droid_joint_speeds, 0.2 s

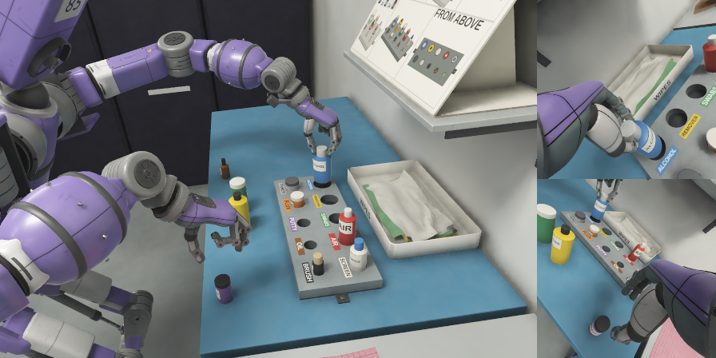R joints 117 81 -83 137 -113 63 -138, 436 -224 133, 0 0 -100, 94 33 0, 54, tips 15 12 124, 24 81 125, 6 82 125, -10 41 66. L joints 133 27 -111 66 93 -42 20, 710 113 128, 3 0 -100, -93 38 -3, 20, tips 16 -26 125, 24 -63 126, 7 -60 125, -10 -43 55. Torso joints 357. Base. Camera 501 -762 597, 6 85 -52, 99 -12 -8

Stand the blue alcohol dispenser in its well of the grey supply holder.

[0.00, 0.00, 0.00, 0.00, 0.00, 0.00, 0.00, 0.44, 0.000, 0.000, 0.000, 0.000, 0.000, 0.000, 0.000, 0.000, 0.000, 0.000, 0.000, 0.000, -0.03, 0.00, 0.00, -0.01, -0.02, 0.02, 0.01, 0.94, 0.000, 0.000, 0.000, 0.000, 0.000, 0.000, 0.000, 0.000, 0.000, 0.000, 0.000, 0.000, 0.000, 0.000, 0.000, 0.00]
